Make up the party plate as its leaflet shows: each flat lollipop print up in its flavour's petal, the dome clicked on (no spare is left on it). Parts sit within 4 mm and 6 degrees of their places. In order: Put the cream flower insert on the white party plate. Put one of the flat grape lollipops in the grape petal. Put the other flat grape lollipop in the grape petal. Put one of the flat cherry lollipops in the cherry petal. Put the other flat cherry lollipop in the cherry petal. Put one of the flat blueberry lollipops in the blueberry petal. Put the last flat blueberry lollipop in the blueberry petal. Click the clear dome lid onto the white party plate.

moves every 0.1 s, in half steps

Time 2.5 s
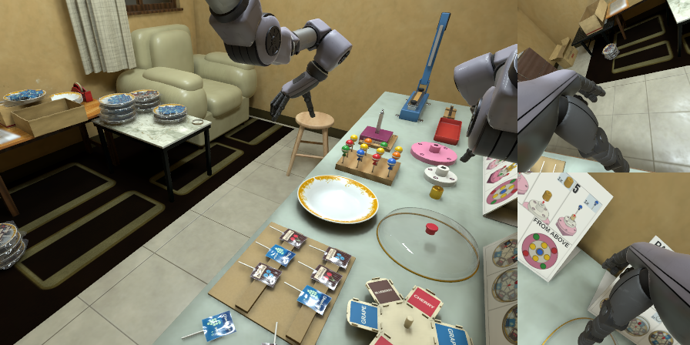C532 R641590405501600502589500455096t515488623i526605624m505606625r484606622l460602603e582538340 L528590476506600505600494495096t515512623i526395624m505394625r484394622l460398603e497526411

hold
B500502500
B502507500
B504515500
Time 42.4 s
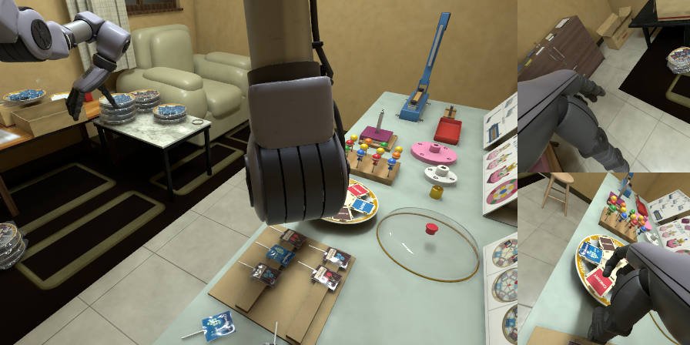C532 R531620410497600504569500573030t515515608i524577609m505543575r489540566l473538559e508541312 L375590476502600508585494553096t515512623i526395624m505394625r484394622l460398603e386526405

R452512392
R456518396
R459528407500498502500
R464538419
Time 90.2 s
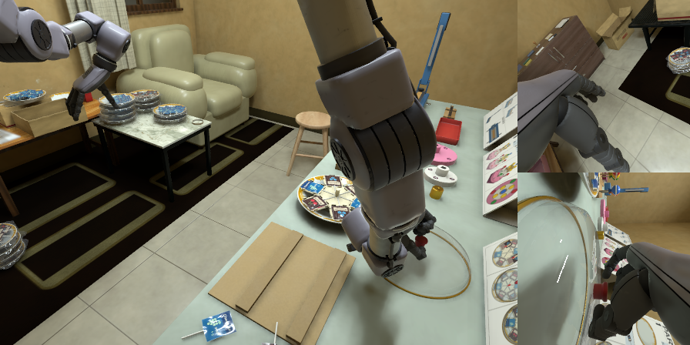C532 R601630380579558483536477590026t515519608i523575610m505544574r489540566l473538560e534538327 L375590476502600508585494553096t515512623i526395624m505394625r484394622l460398603e386526405

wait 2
Rt501499501
hold
Rt501501501i500498500
Rt501505500i500495500
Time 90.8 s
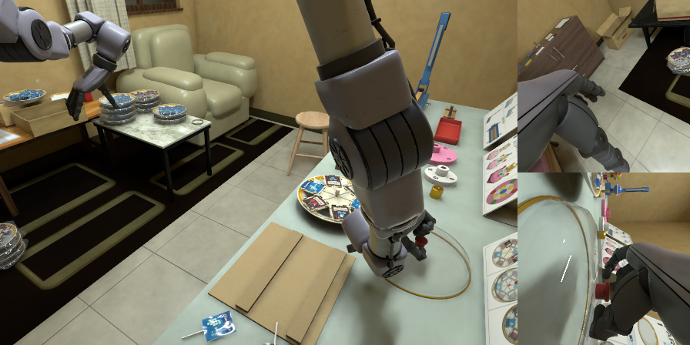C532 R601630380579559483536477590025t515519608i523574610m505544574r489540566l473538560e534539328 L375590476502600508585494553096t515512623i526395624m505394625r484394622l460398603e386526405

hold
Ri500495500
Ri500495500
Rt501502500i500495500
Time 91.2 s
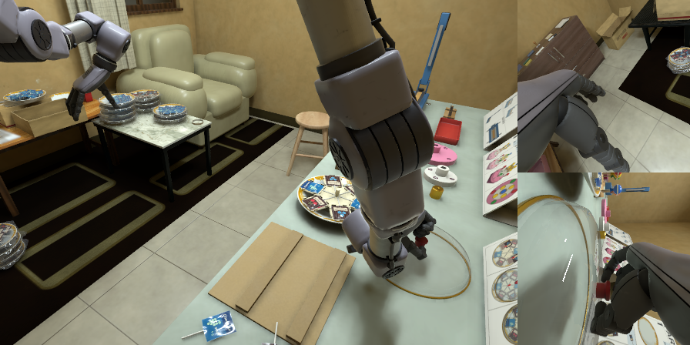C532 R601630380579559483536477590017t515523608i523567610m505544574r489540566l473538560e534539328 L375590476502600508585494553096t515512623i526395624m505394625r484394622l460398603e386526405

Rt501502500i500495500
Rt501503500i500495500
Rt501503500i500501500
Rt500503500i500502500
Rt500504500
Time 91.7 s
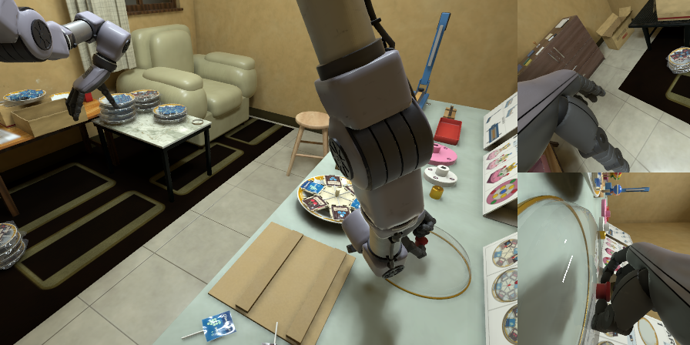C532 R601630380579559483536477590013t515527608i523565610m505544574r489540566l473538560e534539328 L375590476502600508585494553096t515512623i526395624m505394625r484394622l460398603e386526405

Rt500504500
Rt500504500
Rt500499500i500499500
Rt501503498i500494497m500500498r500500498l500500499
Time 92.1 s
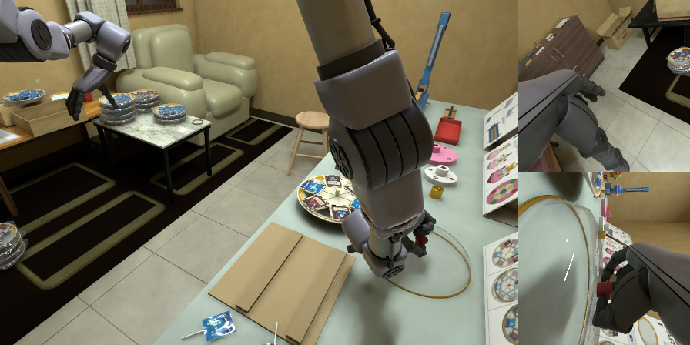C532 R601630380579559483536477590010t515530609i523566610m505544574r489540566l473538560e534539328 L375590476502600508585494553096t515512623i526395624m505394625r484394622l460398603e386526405

Rt501506497i499491496m500500497r500500497l500500497
Rt501507497m500500497r500500497
R500492500t501507498m500500497r500500497l500500497
R500482500t501507498m500500497r500500497l500500498
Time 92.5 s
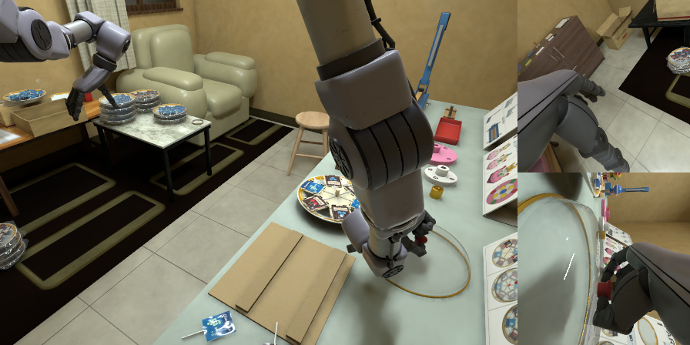C532 R601630380579559483536477590008t515531608i522563608m505544571r489540563l473538557e534538327 L375590476502600508585494553096t515512623i526395624m505394625r484394622l460398603e386526405

R502462500i499494498m500500497r500500497l500500498
R500442506t501507497m500500497r500500497l500500498
R486436519t501508497i499492498m500500497r500501497l500501498
R469442534t502510496i499491496m500500497r500501497l500501498
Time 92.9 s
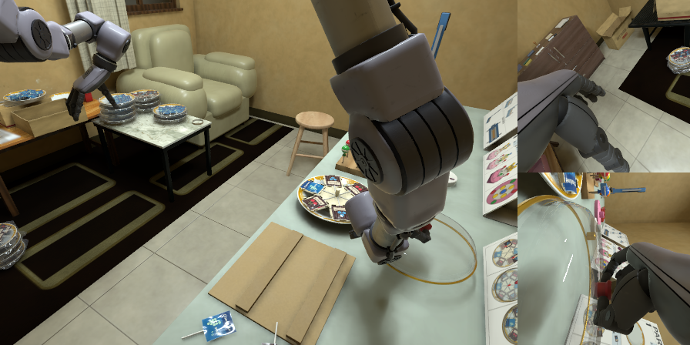C532 R600620381579559483536477590007t515531608i522563609m505544567r489540559l473538554e537533318 L375590476502600508585494553096t515512623i526395624m505394625r484394622l460398603e386526405

R454452555t502512495i499489495m500500497l500501498
R445466568t503514494i499488494r500501498l500501498
R438476575t503512495i499489495m500501498
R436484575t502507497i499494497m500501498r500501499l500501499
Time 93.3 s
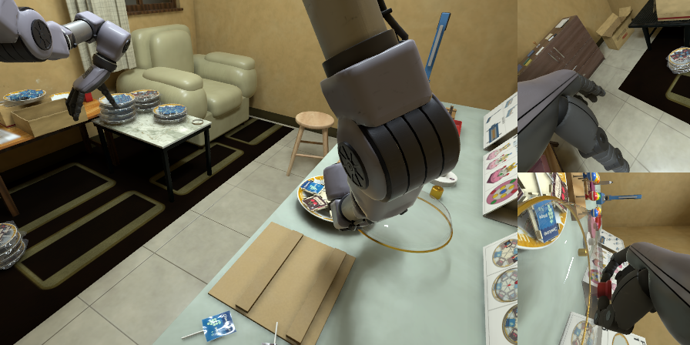C532 R588611395579559483536477590006t514532608i522562609m505544564r488542556l472539552e533536319 L375590476502600508585494553096t515512623i526395624m505394625r484394622l460398603e386526405

R436488577r500501499l500501499
R438492577
R436498579r500501500
R438506577
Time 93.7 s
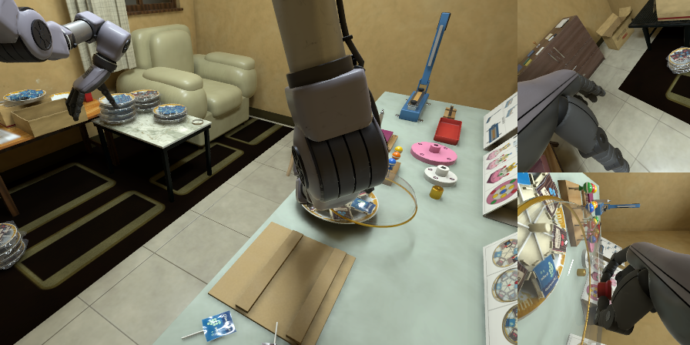C532 R574609412579559483536477590007t515531608i522562609m505545562r488543555l472540551e521544329 L375590476502600508585494553096t515512623i526395624m505394625r484394622l460398603e386526405

R442518572
R449526564
R462528543500498502500
R478522522t502508497i499493497
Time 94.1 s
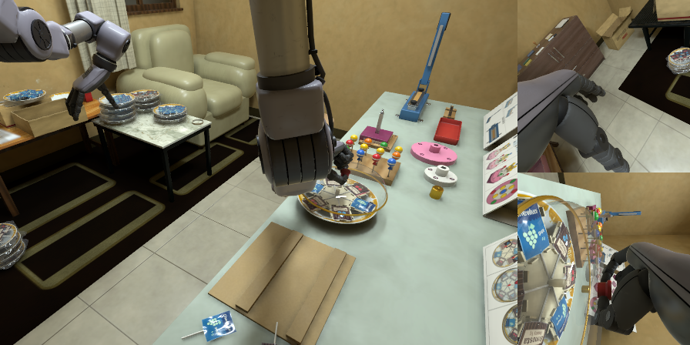C532 R563614426579559483536478591007t515531608i522562609m505545562r488543556l472540551e512549342 L375589476502600508585494553096t515512623i526395624m505394625r484394622l460398603e386526405

R491512509t502507497
R498504504
hold
hold
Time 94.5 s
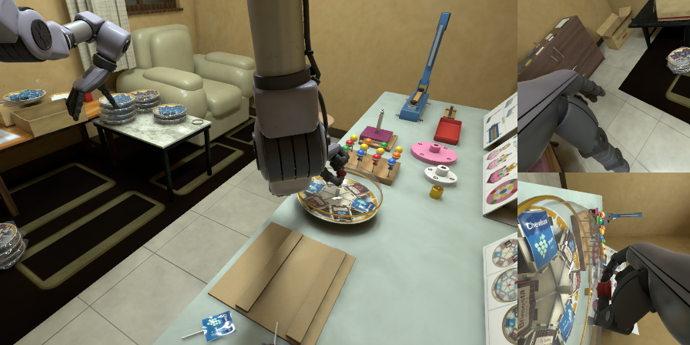C532 R562615427579559483536478591008t515531608i522562609m505545562r488543556l472540551e511549344 L375590476502600508585494553096t515512623i526395624m505394625r484394622l460398603e386526405

hold
hold
R500504500
R500510502
R498518504
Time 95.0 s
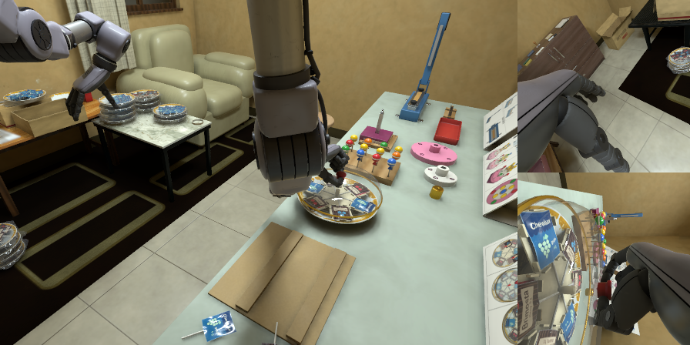C532 R562617427579559483536478591007t515531608i522562609m505545562r488543556l472540551e511549345 L375590476502600508585494553096t515512623i526395624m505394625r484394622l460398603e386526405

R496524502
R496522502
R498520502
R500514502502500502500
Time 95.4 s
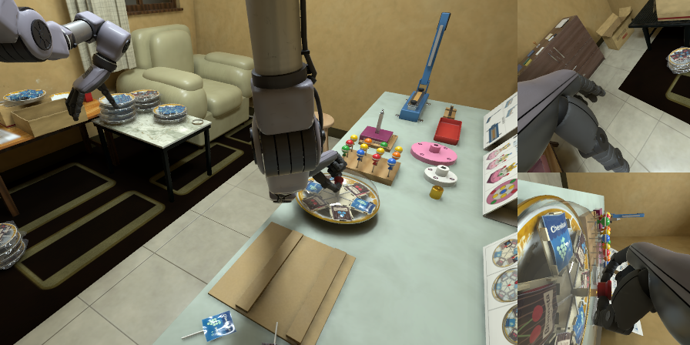C532 R561621428579559483536478591008t515531608i522562609m505545562r488543556l472540551e510549348 L375590476502600508585494553096t515512623i526395624m505394625r484394622l460398603e386526405

R500508500
hold
hold
R500504500
R500506500
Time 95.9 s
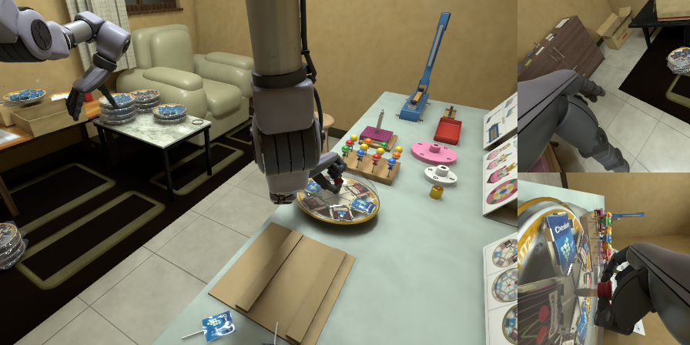C532 R561622428579560484536477590007t514531607i522562609m505545562r488543556l472540551e510549349 L375590476502600508585494553096t515512623i526395624m505394625r484394622l460398603e386526405

R500508500t503508497
R500512500t503510497i499491497
R500514500t504512496i499490496
R500514498t504513495i499488494
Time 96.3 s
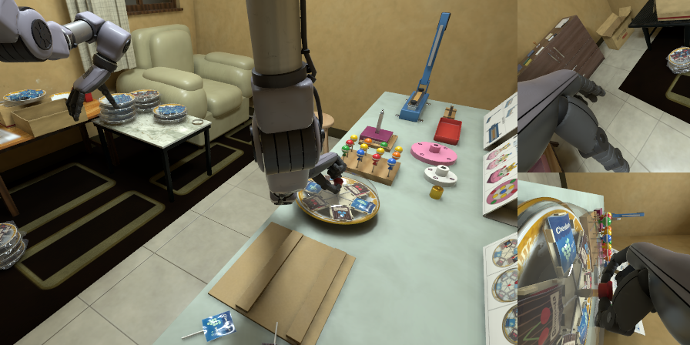C532 R561623428579560484536477590007t513531607i522561608m505545562r488543556l472540551e509549350 L376590476502600508585494553096t515512623i526395624m505394625r484394622l460398603e386526405

Rt504515494i499487493
Rt505517494i499486493
R498510498
R498506498t505517494
R498500498
R498494498
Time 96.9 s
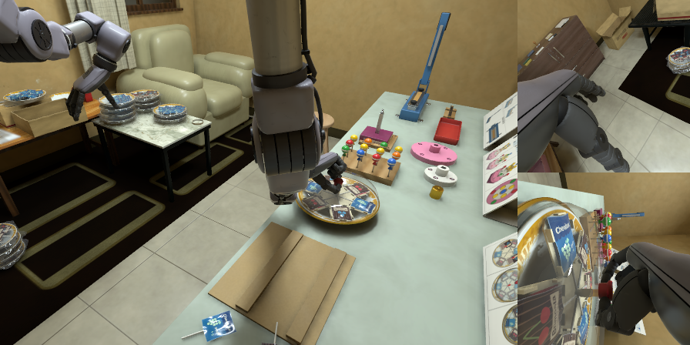C532 R561623428578560484536477590006t513532607i522561608m505545562r488543556l472540551e510550349 L375590476502600508585494553096t515512623i526395624m505394625r484394622l460398603e386526405

R500492500
R502492500t504514494i499487493
Rt503509496i499491495
Rt503506498i500494497
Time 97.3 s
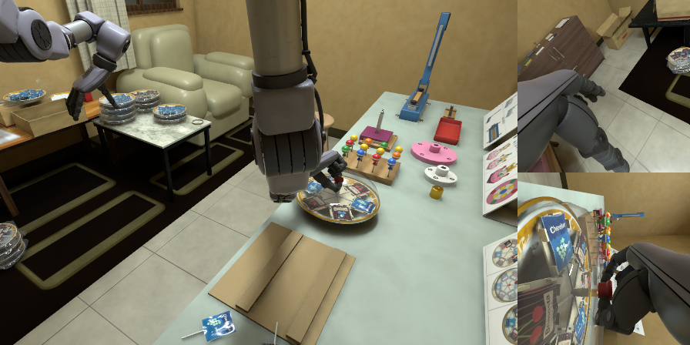C532 R561621428578560484536477590006t513532607i522561609m505545562r488543556l472540551e510549348 L375590476502600508585494553096t515512623i526395624m505394625r484394622l460398603e386526405

hold
hold
R500496500
R500488500
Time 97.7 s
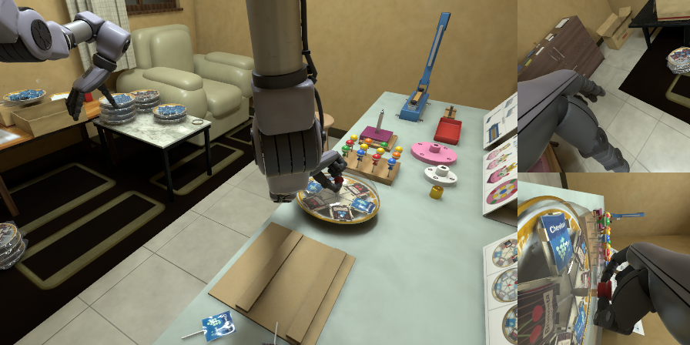C532 R561621428578560484536477590007t514531608i522562609m505545562r488543556l472540551e510549348 L375590476502600508585494553096t515512623i526395624m505394625r484394622l460398603e386526405

R500480500
R500476500
R500480500
R500486500
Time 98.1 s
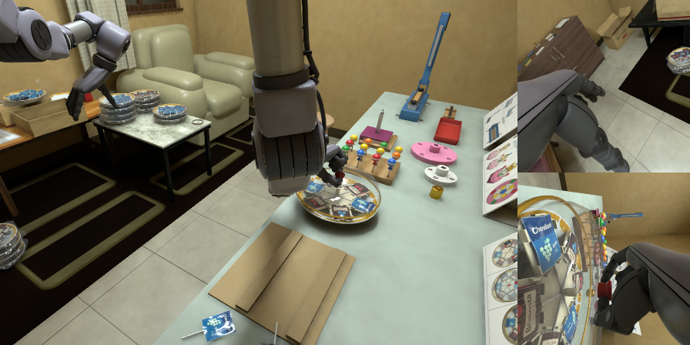C532 R561616428578560484536477590008t514531608i522562609m505545562r488543556l472540551e510549345 L375590476502600508585494553096t515512623i526395624m505394625r484394622l460398603e386526405

hold
R500498500
R500498500500500498500t501507497
hold
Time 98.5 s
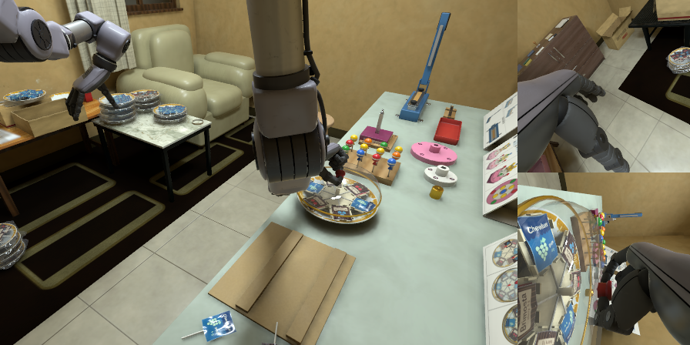C532 R561615428579559484536477590008t514531608i522562609m505545562r488543556l472540551e510549344 L375590476502600508585494553096t515512623i526395624m505394625r484394622l460398603e386526405

hold
R498506500
R496512502
R494520502500500498500
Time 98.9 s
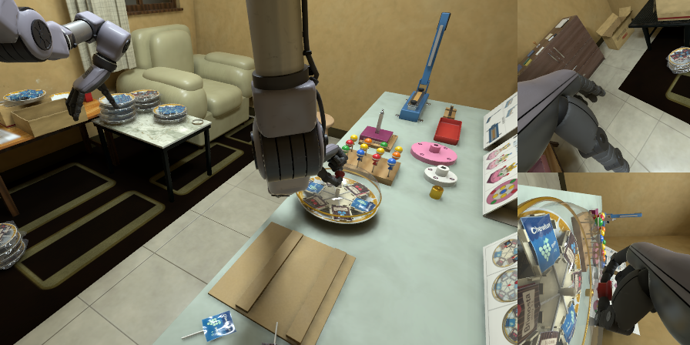C532 R561617428579559484536477590007t514531608i522562609m505545562r488543556l472540551e510549345 L375590476502600508585494553096t515512623i526395624m505394625r484394622l460398603e386526405

R494526500
R494526500500500498500
R496522500
R498516500
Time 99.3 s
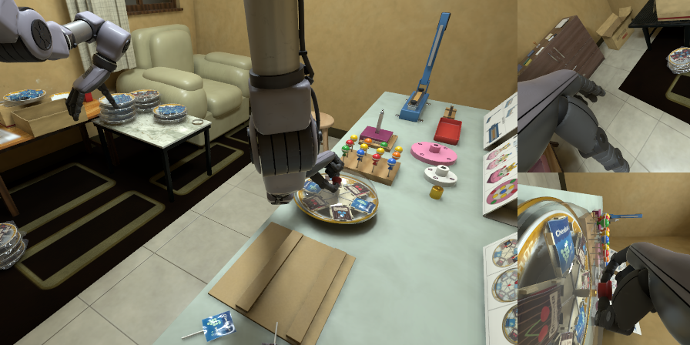C532 R559621428580558484535476590007t514531608i522562609m505545562r488543556l472540551e509550349 L375590476502600508585494553096t515512623i526395624m505394625r484394622l460398603e386526405

R500508500
Rt501508497i499493497
Rt502510497i500491496
Rt502511496i499490495
Rt503513495i499488495
Rt503516493i499486493
R500506500t503517493
R500508500
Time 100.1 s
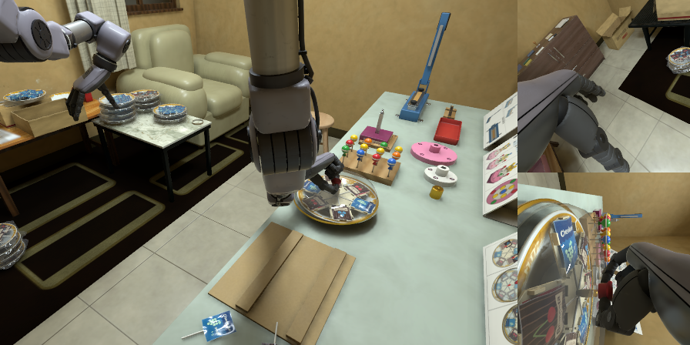C532 R560623428580558484535476590007t512531607i522560608m505545562r488543556l472540551e508550350 L375590476502600508585494553096t515512623i526395624m505394625r484394622l460398603e386526405

R498514498
R498518498
R498522498t506517493
R496524498
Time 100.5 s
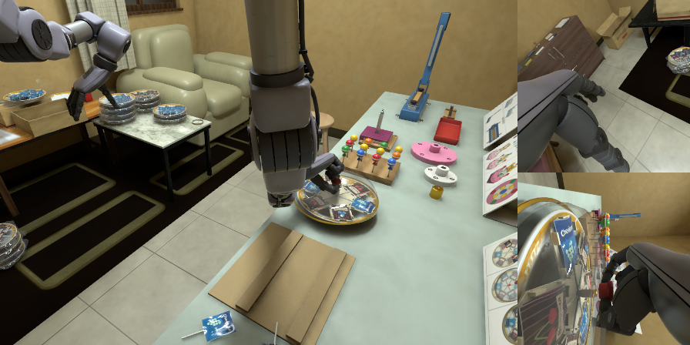C532 R560623428580557484536475590007t512531607i522560606m505545562r488543556l472540551e508550351 L376590476502600508585494553096t515512623i526395624m505394625r484394622l460398603e386526405

R496524498
hold
hold
R496520498
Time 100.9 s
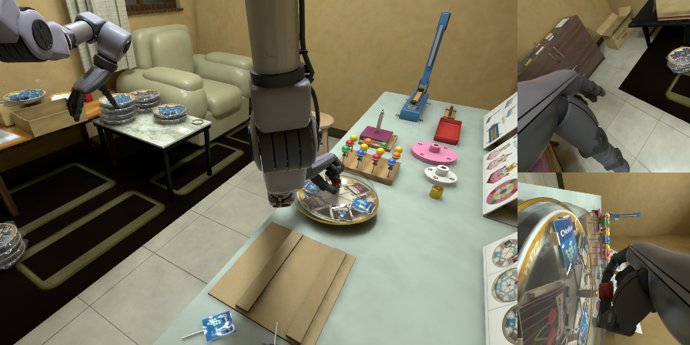C532 R560623428580558484536475590007t512531606i522560606m505545562r488543556l472540551e508550351 L376590476502600508585494553096t515512623i526395624m505394625r484394622l460398603e386526405

R496516498
R496510498
R496506498
R496500498
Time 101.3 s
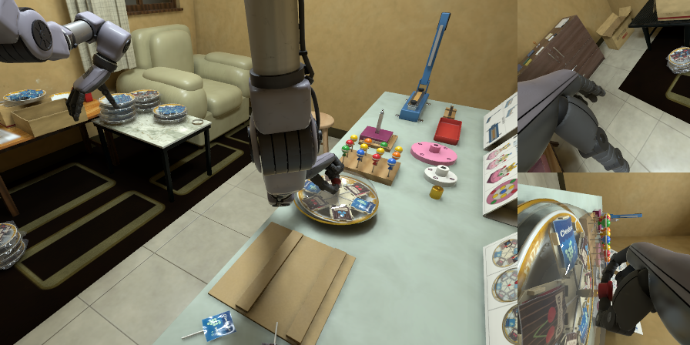C532 R559623428580558484536476590007t513531607i522560607m505545562r488543556l472540551e509550350 L375590476502600508585494553096t515512623i526395624m505394625r484394622l460398603e386526405

R498498500
R500496500
hold
Rt503512495i499489495
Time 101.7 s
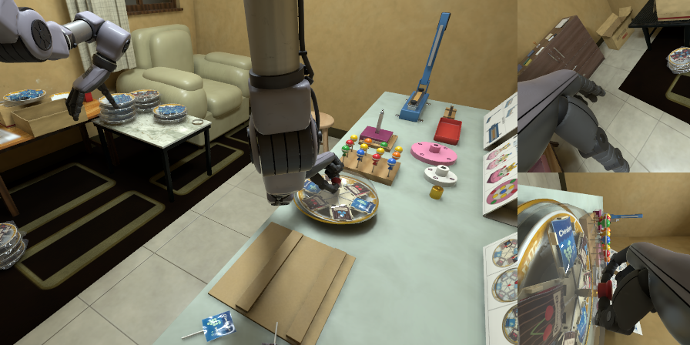C532 R559622428580558484535476590006t513532608i522561608m505545562r488543556l472540551e509550349 L375590476502600508585494553096t515512623i526395624m505394625r484394622l460398603e386526405

Rt503507497i500494497
Rt503506498
hold
R500496500t502507498
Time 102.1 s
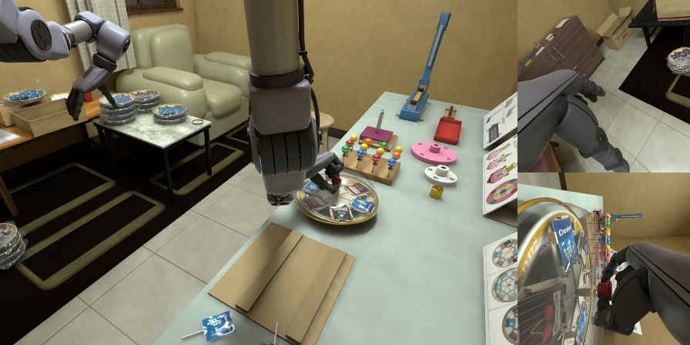C532 R559622427580558484535476590007t514531608i522561609m505545562r488543556l472540551e509550349 L375590476502600508585494553096t515512623i526395624m505394625r484394622l460398603e386526405

R500488502
R500480500
R500476500
R500480498
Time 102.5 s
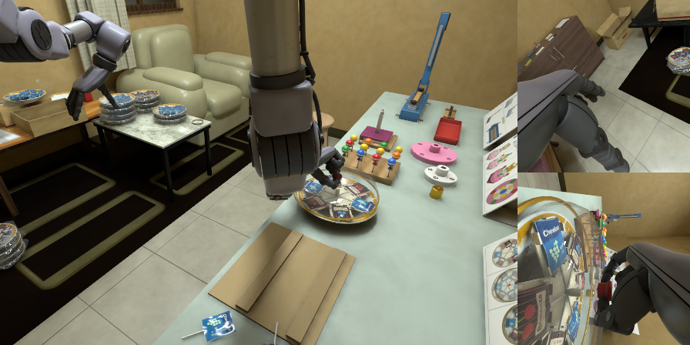C532 R559618428580558484536476590008t514531608i522561608m505545562r488543556l472540551e509550346 L375590476502600508585494553096t515512623i526395624m505394625r484394622l460398603e386526405

R500486500
hold
hold
R500500500
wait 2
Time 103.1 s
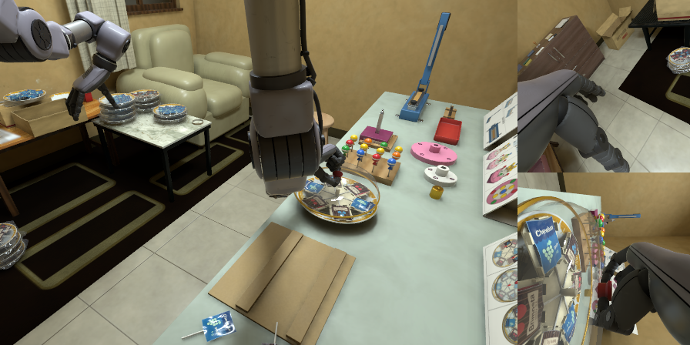C532 R559616428580558484536476590008t514531608i522561608m505545562r488543556l472540551e509549345 L375590476502600508585494553096t515512623i526395624m505394625r484394622l460398603e386526405

R500506502498500500500t501507497
R502510506
R501516512496500502500
R501522514494500502500
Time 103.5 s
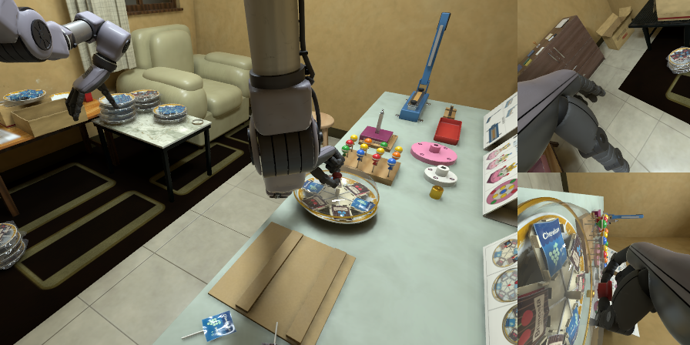C532 R560619429580558482536479591007t513531608i522561608m505545562r488543556l472540551e509550348 L375590476502600508585494553096t515512623i526395624m505394625r484394622l460398603e386526405

R499524510
R500520506
R500514502
R500508502
